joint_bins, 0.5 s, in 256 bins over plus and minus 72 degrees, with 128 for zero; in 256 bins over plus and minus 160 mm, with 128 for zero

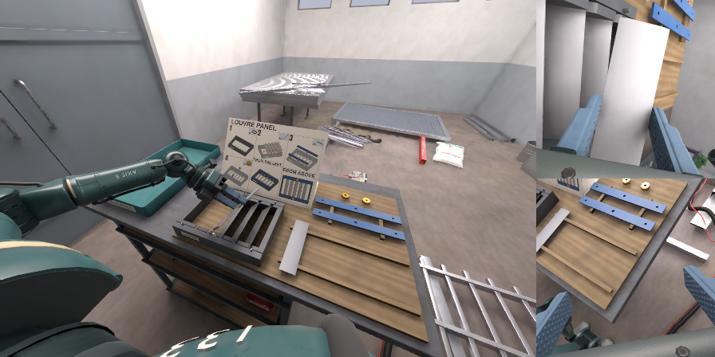R joints -7 55 51 122 -81 100 -19, 349 -390 288, 53 48 -70, 64 -77 -5, 110. L joints 52 72 -62 101 -54 57 5, 451 241 142, 15 -78 -61, -13 -63 76, 47. Torso joints 457. Base. Camera 112 29 539, 75 25 -61, 32 -95 0

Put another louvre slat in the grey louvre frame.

128 128 128 128 128 128 128 255 128 128 128 128 128 128 128 87 128 126 140 138
